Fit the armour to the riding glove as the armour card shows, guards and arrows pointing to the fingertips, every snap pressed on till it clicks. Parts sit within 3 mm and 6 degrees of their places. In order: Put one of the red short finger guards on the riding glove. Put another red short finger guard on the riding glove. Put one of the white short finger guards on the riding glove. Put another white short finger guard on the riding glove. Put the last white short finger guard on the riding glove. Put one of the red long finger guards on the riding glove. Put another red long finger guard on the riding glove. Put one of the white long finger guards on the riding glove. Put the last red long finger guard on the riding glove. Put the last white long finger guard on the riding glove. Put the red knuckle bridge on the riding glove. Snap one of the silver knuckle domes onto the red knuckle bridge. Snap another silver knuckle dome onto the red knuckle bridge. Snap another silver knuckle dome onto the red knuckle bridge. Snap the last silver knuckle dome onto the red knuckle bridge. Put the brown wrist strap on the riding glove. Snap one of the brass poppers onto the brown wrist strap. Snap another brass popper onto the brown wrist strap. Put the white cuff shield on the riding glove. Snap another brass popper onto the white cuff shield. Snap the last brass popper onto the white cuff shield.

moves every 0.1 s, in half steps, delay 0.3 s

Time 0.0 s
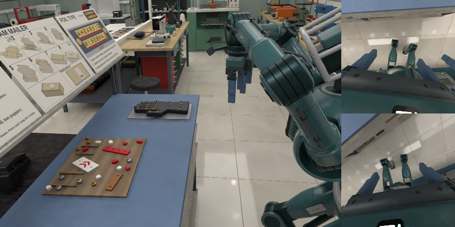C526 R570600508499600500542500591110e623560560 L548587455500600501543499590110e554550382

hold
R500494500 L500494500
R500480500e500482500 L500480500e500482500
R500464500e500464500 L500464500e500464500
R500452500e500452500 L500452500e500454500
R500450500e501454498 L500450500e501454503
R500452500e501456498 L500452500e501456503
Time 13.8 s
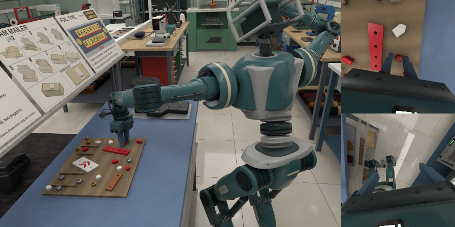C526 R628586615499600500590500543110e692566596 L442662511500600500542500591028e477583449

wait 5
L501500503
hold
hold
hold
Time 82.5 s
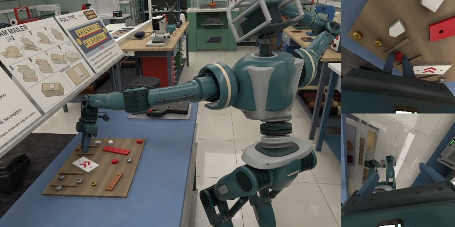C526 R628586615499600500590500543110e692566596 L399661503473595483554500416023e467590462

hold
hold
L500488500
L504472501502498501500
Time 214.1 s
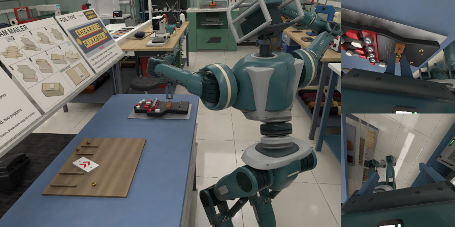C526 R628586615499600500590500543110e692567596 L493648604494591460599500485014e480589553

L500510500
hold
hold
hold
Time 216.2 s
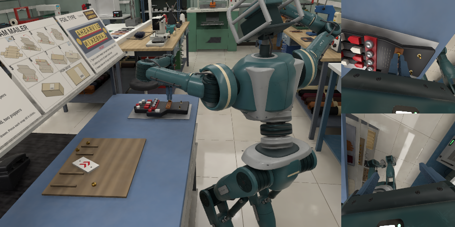C526 R628586615499600500590500544110e692567596 L493650606499600496599500485004e469588539

L500530500
L500530500
L500522500
L500506500
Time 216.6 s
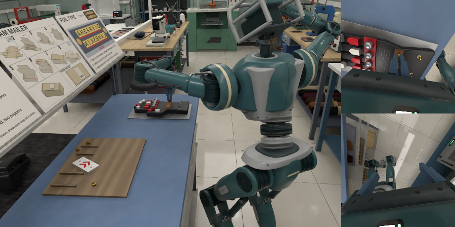C526 R628586615499600501590500544110e692567596 L493651606500600501599500485004e467589536

L500500500
L500498500
hold
hold
hold
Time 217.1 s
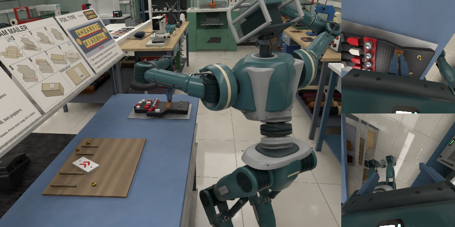C526 R628586615499600500590500543110e692567596 L493651607500600500599500485004e467589536

L500488500
L495474496499502502518
L474474475501510503500
L449482450501522504500
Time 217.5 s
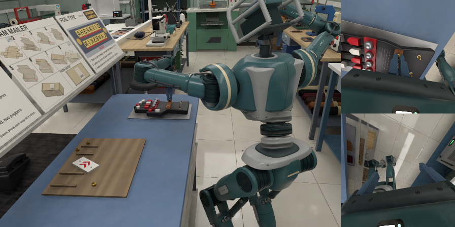C526 R628586615499600500590500544110e692567596 L493650606500600500599500485004e467589536

L426492430500532506500e467494420
L416496421498538506500e469496413
L408500412498542508500e471502399
L402500406498542508500
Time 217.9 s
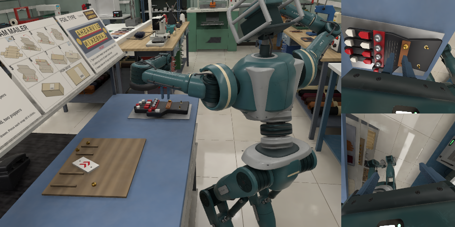C526 R628586615499600500590500543110e692567596 L486646600498600501597502475022e464587530

L401500401498542508500
L401500403495542509500
L402500406495542509500
L400500405495542509500
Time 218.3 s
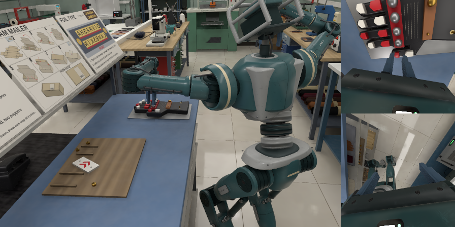C526 R628586615499600500590501543110e692567596 L466645581493600502585507447022e458588509

L399500403495542509500
L401500403495542509500
L403500404493542510500
L401500403493544510500
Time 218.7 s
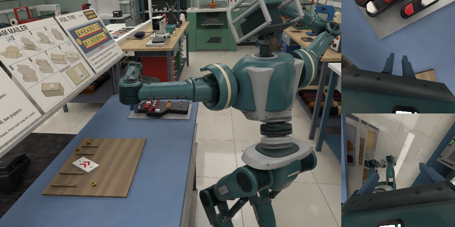C526 R628586615499600500590501543110e692567596 L445645561486599502564511424022e458592487

L398502405493544510500
L400502405491542510500
L406504411491542510500
L415508418491542510500
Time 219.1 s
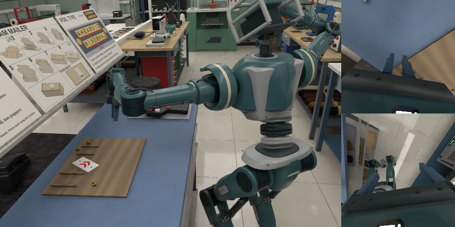C526 R628586615499600500590501543110e692567596 L424645541480598503538511408022e462596471

Re500498500 L433522433491542510500e512512476
L453534451491540510500
L471538474493534510500
L485536489493524508500
